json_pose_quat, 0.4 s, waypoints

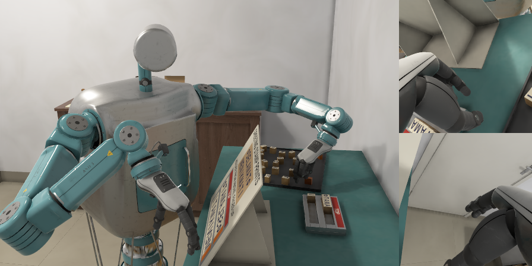R 468 -238 176, 0 0 -100, 100 0 0, 96, tips 15 -12 123, 21 106 124, 4 106 125. L 398 382 69, -20 2 -98, 10 100 0, 17, tips 15 -24 124, 15 -70 125, 7 -43 74. Base. Camera 1032 -710 650, -68 66 -32, 71 71 -3
{"right": {"position": [0.468, -0.238, 0.176], "rotation": [0.001, -0.707, -0.707, 0.000], "gripper": 0.096, "thumb": [0.015, -0.012, 0.123], "index": [0.021, 0.106, 0.124], "middle": [0.004, 0.106, 0.125]}, "left": {"position": [0.398, 0.382, 0.069], "rotation": [0.102, -0.049, -0.994, -0.003], "gripper": 0.017, "thumb": [0.015, -0.024, 0.124], "index": [0.015, -0.070, 0.125], "middle": [0.007, -0.043, 0.074]}, "base": [0.000, 0.000, 0.000]}

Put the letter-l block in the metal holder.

{"right": {"position": [0.468, -0.239, 0.176], "rotation": [0.000, -0.707, -0.707, 0.000]}, "left": {"position": [0.362, 0.396, 0.069], "rotation": [0.099, -0.327, -0.939, -0.037]}}
